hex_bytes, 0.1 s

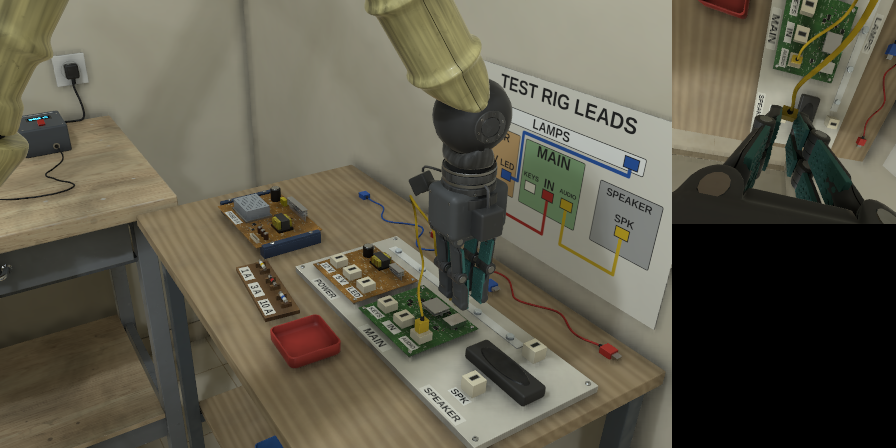R 159 477 718, 4 100 2, 89 -5 45, 17. Base. Camera 645, 0 47 88, 100 1 0

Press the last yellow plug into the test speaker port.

7E080F8DB81F7FF7DFFFF7FB800800
